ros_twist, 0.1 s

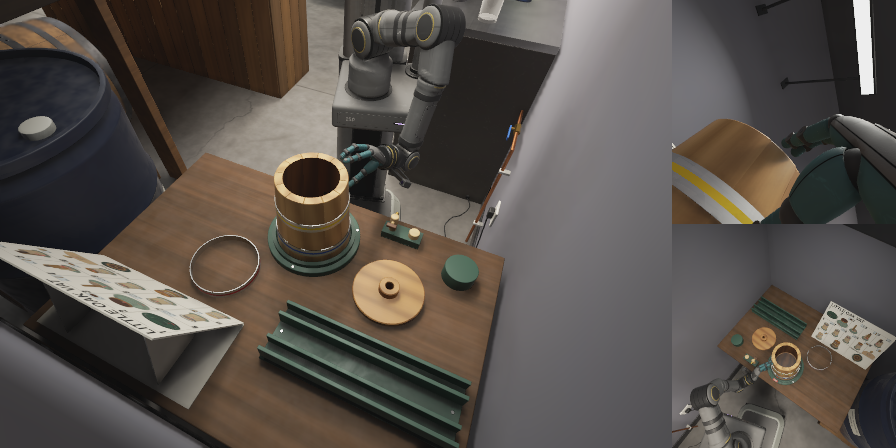R 483 -19 969, 66 -72 -21, 16 -14 98, 81, tips 13 -11 103, 20 88 105, 5 89 105. Base. Camera 1113 24 1557, -62 -7 -78, -13 99 2

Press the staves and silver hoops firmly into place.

twist: {linear: {x: 0.017, y: -0.022, z: 0.003}, angular: {x: 0.00, y: 0.00, z: 0.00}}
gripper: {position: 0.081}
thumb: {thumb_x: 0.000, thumb_y: 0.000, thumb_z: 0.000}
index: {index_x: 0.000, index_y: 0.000, index_z: 0.000}
middle: {middle_x: 0.000, middle_y: 0.000, middle_z: 0.000}
cmd_vel: {linear: {x: 0.000, y: 0.000}, angular: {z: 0.00}}
